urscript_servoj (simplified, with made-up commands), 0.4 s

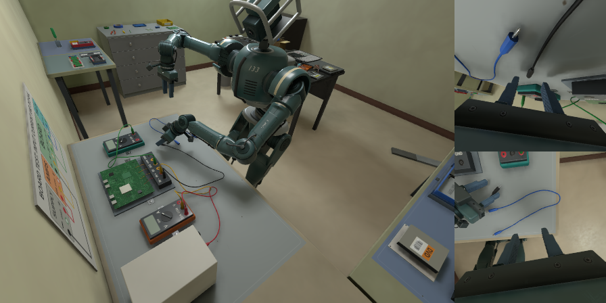R joints 105 67 -93 124 -84 91 -132, 385 -262 200, 10 2 -99, 16 -99 0, 46. L joints 56 12 -78 90 -143 52 29, 501 -124 35, 44 -55 -71, 78 63 0, 46. Torso joints 366. Base. Camera 741 715 709, -46 -59 -66, -82 57 6
right: servoj([1.8284, 1.1663, -1.6305, 2.1599, -1.4627, 1.5941, -2.3094])
right: rq_move(149)
left: servoj([0.9857, 0.2081, -1.3640, 1.5723, -2.4916, 0.9138, 0.5013])
left: rq_move(149)
set_torso([0.366])
set_base([0.000, 0.000, 0.0000])

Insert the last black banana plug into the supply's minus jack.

left: servoj([0.9753, 0.2008, -1.3771, 1.5448, -2.4807, 0.8784, 0.4668])
left: rq_move(205)
